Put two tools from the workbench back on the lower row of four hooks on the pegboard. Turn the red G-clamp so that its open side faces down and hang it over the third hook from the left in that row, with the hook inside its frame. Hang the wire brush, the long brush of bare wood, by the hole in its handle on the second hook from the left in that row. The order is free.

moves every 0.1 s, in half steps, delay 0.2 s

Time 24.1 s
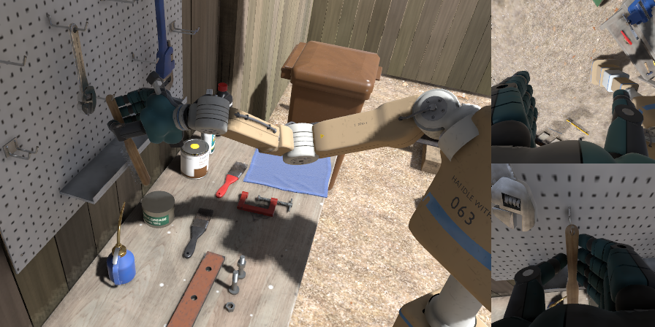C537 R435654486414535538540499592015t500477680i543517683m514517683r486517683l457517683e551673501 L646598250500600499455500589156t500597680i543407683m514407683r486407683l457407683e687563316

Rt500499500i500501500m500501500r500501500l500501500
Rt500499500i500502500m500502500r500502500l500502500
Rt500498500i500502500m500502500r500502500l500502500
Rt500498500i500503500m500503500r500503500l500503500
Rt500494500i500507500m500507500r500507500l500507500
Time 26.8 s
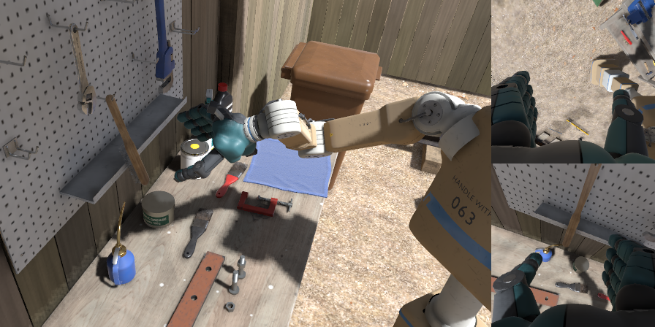C537 R479669478421557523506469595135t500420681i543581684m514581684r486581684l457581684e565681520 L647597250500600499455500589156t500597680i543407683m514407683r486407683l457407683e686563316

R546598549522466457500i500502500m500502500r500502500l500502500
R542600555518466457500
R540600562514466458500
R539596569511468462500
R539592575509470462500
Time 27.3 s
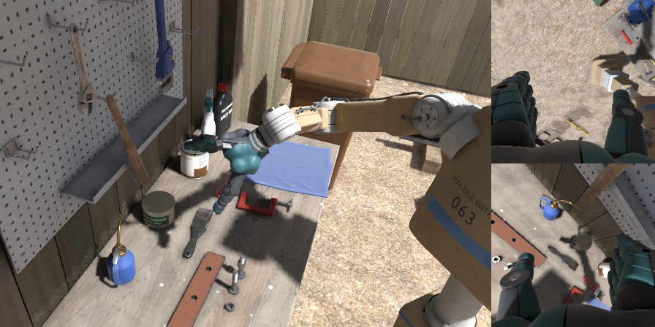C537 R491696488440579515462456581156t500406681i543591684m514591684r486591684l457591684e578672541 L646598250500600499455500589156t500597680i543407683m514407683r486407683l457407683e686563316

R539588579507472463500
R542582582504472466500
R547578585503472469500
R552574585502472471500
R556572586501472474500
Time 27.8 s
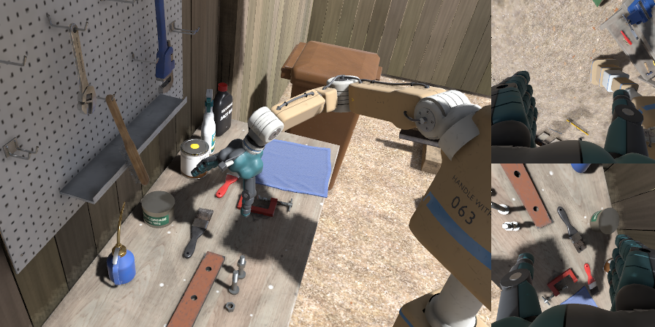C537 R502722507467594509428469562156t500405681i543591684m514591684r486591684l457591684e588659555 L646597250500600499455500589156t500597680i543407683m514407683r486407683l457407683e686563316

R560568586499472475500
R564564585498472477500
R562560579497472482500
R560558574499476485500
R554548563499482487500
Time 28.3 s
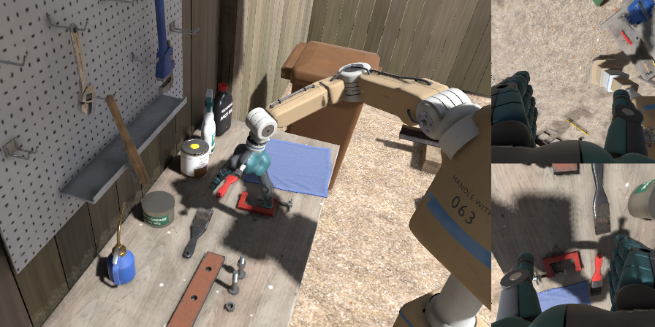C537 R517742530489599502409489540156t500405681i543591684m514591684r486591684l457591684e597653561 L646597250500600499455500589156t500597680i543407683m514407683r486407683l457407683e686563316

R545538551501486491500
R531526535500490496500
R519516523501494497500
R511504511
R506500504
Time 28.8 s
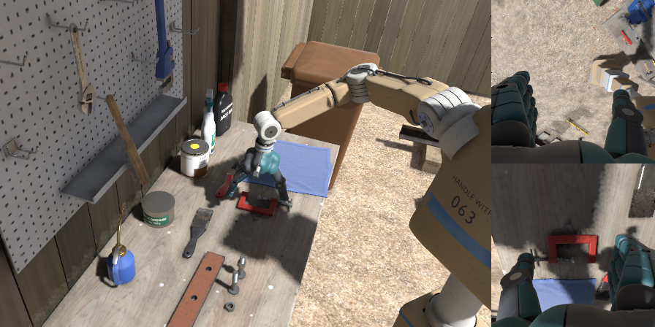C537 R529756546499600500403499524156t500405681i543591684m514591684r486591684l457591684e604655563 L646597251500600499455501589156t500597680i543407683m514407683r486407683l457407683e685563316

hold
hold
hold
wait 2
R503494497
hold
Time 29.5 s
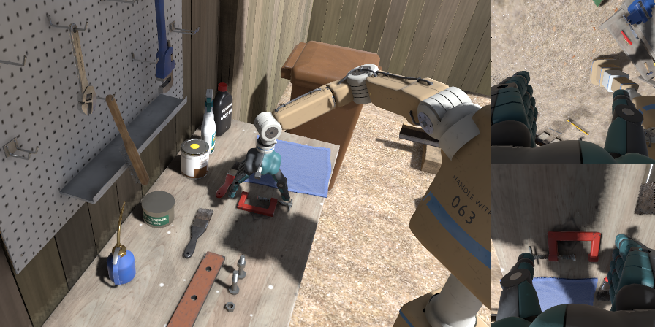C537 R531757547500600500403500523156t500405681i543591684m514591684r486591684l457591684e605656563 L646597250500600499455501589156t500597680i543407683m514407683r486407683l457407683e685563316

hold
hold
R500514500t500505500i500495500m500495500r500495500l500495500
R499534498
R498548494
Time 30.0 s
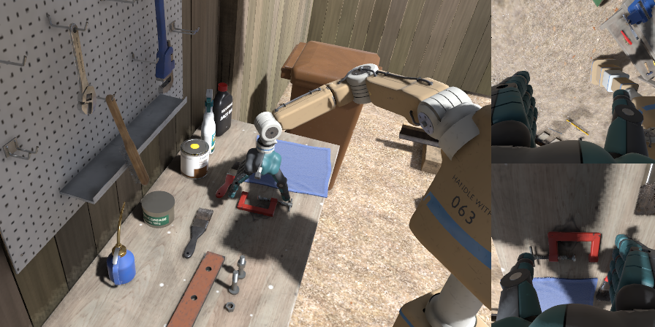C537 R530757547500600500403500523156t500406681i543591684m514591684r486591684l457591684e605656563 L646597250500600499455501589156t500597680i543407683m514407683r486407683l457407683e685563316

R499548496501502502500t500504501i500499500m500499500r500499500l500499500
R501538497t500501500
R502524499t500504501i500499500m500499500r500499500l500499500
R502510499t500499499i500500499m500500499r500500499l500500499
Rt500502500i500499500m500499500r500499500l500499500
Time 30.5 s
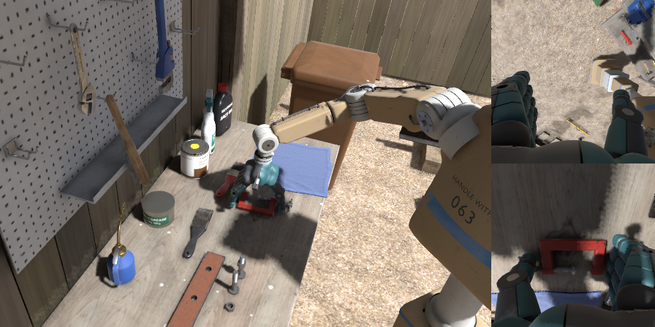C537 R530769546499600500403499524149t500411681i543586684m514586684r486586684l457586684e606669558 L646597250500600499455501589156t500597680i543407683m514407683r486407683l457407683e685563316

Rt500498499i500501500m500501500r500501500l500501500
Rt500498499
Rt500501499i500497500m500497500r500497500l500497500
Rt500504499i500495500m500495500r500495500l500495500
hold
Rt500505500i500496500m500496500r500496500l500496500
Rt500505500i500496500m500496500r500496500l500496500
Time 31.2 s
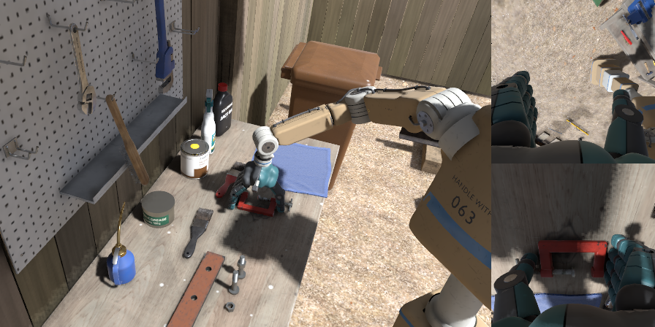C537 R529770546499600500403499524143t500414680i543583684m514583684r486583684l457583684e606671557 L646597250500600499455501589156t500597680i543407683m514407683r486407683l457407683e685563316

Rt500505500i500496500m500496500r500496500l500496500
Rt500505500i500496500m500496500r500496500l500496500
Rt500505500i500496500m500496500r500496500l500496500
Rt500499500i500496500m500496500r500496500l500496500
Ri500496500m500501500r500501500l500501500
Ri500496500
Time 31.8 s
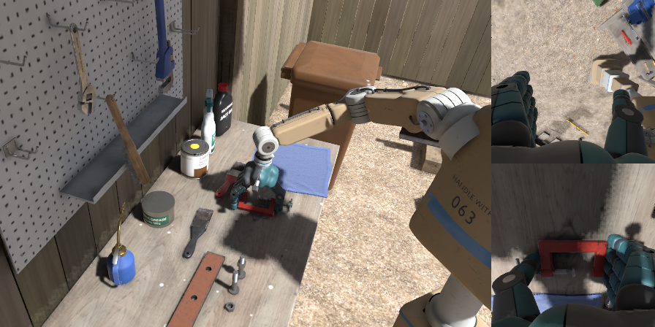C537 R530770546499600500403499524129t500420680i543576684m514576684r486576684l457576684e606671557 L646597250500600499455501589156t500597680i543407683m514407683r486407683l457407683e685563316

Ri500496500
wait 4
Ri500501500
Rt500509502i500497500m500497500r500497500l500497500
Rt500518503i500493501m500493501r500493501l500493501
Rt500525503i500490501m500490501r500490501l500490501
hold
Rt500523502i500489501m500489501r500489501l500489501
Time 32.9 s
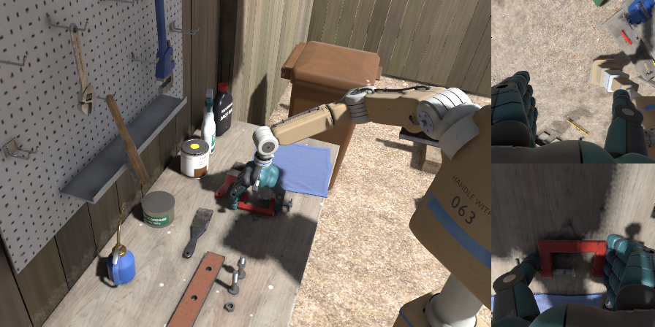C537 R530770546499600500403499524127t500422681i543575684m514575684r486575684l457575684e606671557 L646597250500600499455501589156t500597680i543407683m514407683r486407683l457407683e685563316

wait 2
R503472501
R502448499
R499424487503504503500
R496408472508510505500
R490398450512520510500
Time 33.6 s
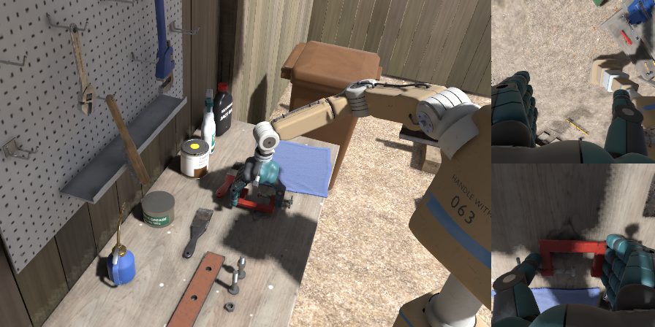C537 R529764546498600501403498524126t500422681i543574684m514574684r486574684l457574684e606666559 L646597251500600499455501589156t500597680i543407683m514407683r486407683l457407683e685563316

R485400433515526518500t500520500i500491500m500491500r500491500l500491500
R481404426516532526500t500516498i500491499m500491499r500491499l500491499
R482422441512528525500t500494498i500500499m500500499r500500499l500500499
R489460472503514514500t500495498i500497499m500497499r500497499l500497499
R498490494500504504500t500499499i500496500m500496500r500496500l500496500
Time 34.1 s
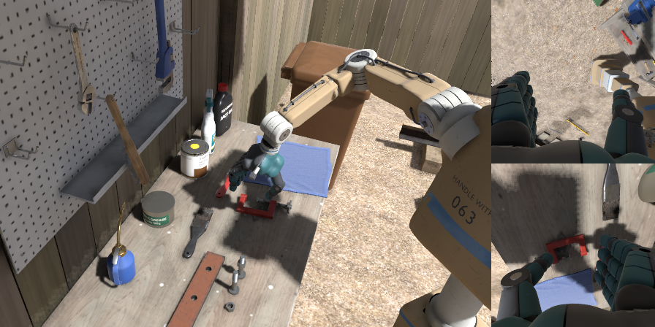C537 R525739531484597516412479543086t500448682i543560684m514560684r486560684l457560684e600645564 L646598250500600499455501589156t500597680i543407683m514407683r486407683l457407683e685563316

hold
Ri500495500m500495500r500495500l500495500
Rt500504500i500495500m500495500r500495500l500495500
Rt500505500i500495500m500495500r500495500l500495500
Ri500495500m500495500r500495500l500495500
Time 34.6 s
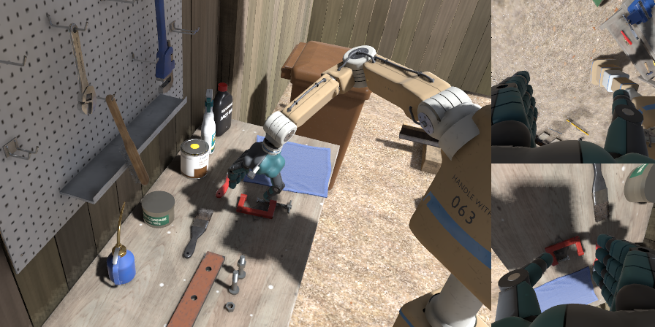C537 R524736529481597517415475546084t500445681i543556684m514556684r486556684l457556684e599642564 L646597251500600499455501589156t500597680i543407683m514407683r486407683l457407683e686563316

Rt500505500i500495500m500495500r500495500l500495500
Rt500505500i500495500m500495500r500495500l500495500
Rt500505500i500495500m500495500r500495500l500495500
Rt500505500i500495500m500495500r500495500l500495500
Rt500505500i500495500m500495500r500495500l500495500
